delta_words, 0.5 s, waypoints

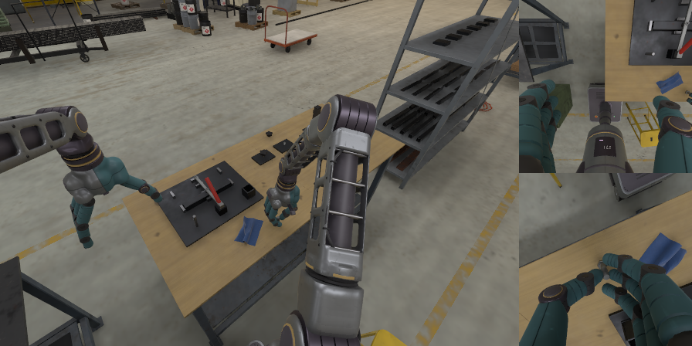R 99 1017 717, -8 100 -3, -95 -9 -28, 10, tips 0 -19 230, 37 7 232, 0 19 235, -37 4 232. L -456 654 473, 0 100 0, 77 0 63, 202, tips 0 120 232, 37 -117 234, 0 -117 234, -37 -117 234. Camera 1991, 0 70 71, 100 0 0

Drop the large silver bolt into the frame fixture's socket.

R left 30 up 59 away 37 close 10t500507497i500499500m500488496r500500500 L near 1 tipaway 0
